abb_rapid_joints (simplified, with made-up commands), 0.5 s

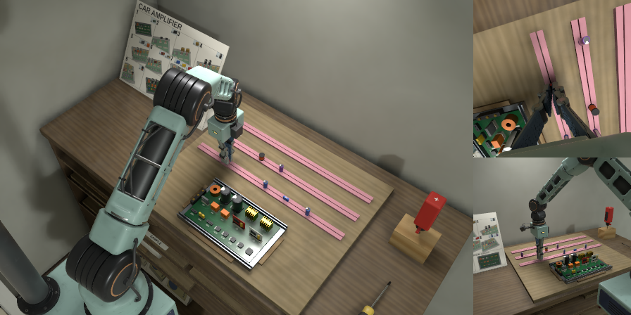R joints -6 49 14 87 -15 46 -64, 571 151 50, 0 0 -100, 100 0 0, 4. Torso joints 381. Base. Camera -132 -469 1170, 49 41 -77, 63 -77 0
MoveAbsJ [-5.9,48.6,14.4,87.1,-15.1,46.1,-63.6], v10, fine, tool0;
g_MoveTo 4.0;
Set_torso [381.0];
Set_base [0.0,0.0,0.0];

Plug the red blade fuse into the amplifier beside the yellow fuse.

MoveAbsJ [-2.7,37.9,16.0,97.4,-13.6,46.6,-64.8], v150, fine, tool0;
g_MoveTo 0.0;
Set_base [0.1,0.0,0.0];
